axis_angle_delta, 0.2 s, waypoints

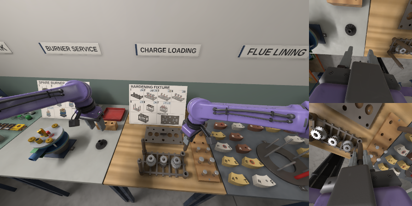R 424 -141 1020, 0 -1 -100, 61 -79 1, 19. L 441 310 1066, 0 0 -100, -12 -99 0, 47. Base. Camera 136 7 1483, 77 5 -63, 7 -100 0

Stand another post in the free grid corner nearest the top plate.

right position: -0.2 0.2 -0.4; rotation: -0.31 0.64 -0.70 0.1; gripper: 0.0
left position: 0.0 0.0 0.0; rotation: 0.30 0.94 0.18 0.2
base: 0.0 0.0 0.1
